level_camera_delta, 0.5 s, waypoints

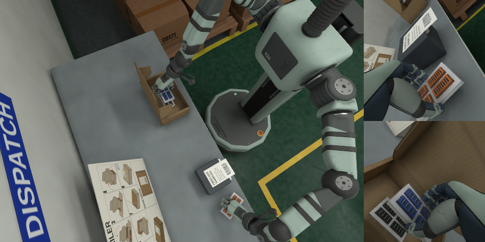R -55 871 424, 0 100 1, -87 0 -49, 48, tips 13 9 104, 18 70 105, 3 70 105, -10 69 102. L 238 935 -76, -1 100 1, 76 2 -65, 48, tips 13 -7 105, 18 -67 105, 4 -68 105, -10 -68 102. Base. Camera 977, 3 95 31, 100 -3 0

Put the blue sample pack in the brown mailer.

R500536500500500500485t499520497i500490499m500493499r501496500 L500500500500500500485t501481498i500511499m499506499r499501499 B500500500
